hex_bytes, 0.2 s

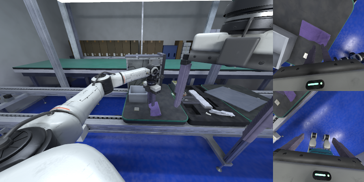R 166 153 164, 0 100 0, 68 0 -73, 128. L 113 411 563, 8 100 5, 55 0 -83, 26. Camera 501, 0 48 88, 100 0 0

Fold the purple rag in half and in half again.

8008008008008008000008147D7839819816633CC4
